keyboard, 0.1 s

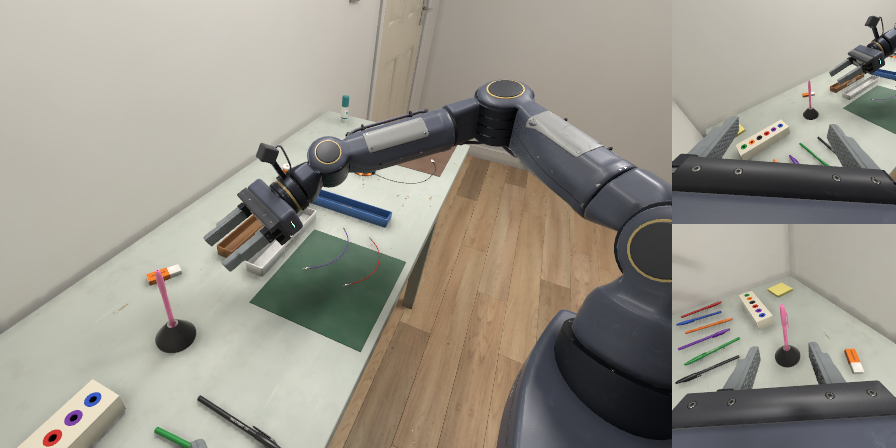R -151 411 464, -72 45 -53, -60 0 80, 60. L -133 317 101, -53 28 80, 85 24 47, 110. Camera 561, 4 60 80, 100 -7 0

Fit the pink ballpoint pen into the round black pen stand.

esc
